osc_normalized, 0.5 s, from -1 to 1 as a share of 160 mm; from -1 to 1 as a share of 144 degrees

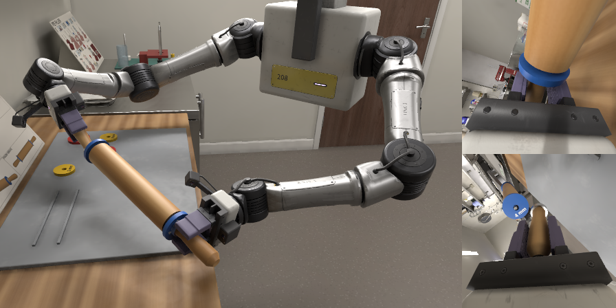R 647 -321 159, 14 82 -56, -33 -49 -81, 29. L 732 71 89, 98 -19 2, -3 -25 -97, 31. Base. Camera 1122 406 517, -75 -47 -46, -55 84 3

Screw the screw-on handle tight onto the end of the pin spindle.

[0.070, -0.018, 0.131, 0.109, -0.056, 0.018, 1.00, 0.000, 0.000, 0.000, 0.000, 0.000, 0.000, 0.54, 0.000, 0.000, 0.000]
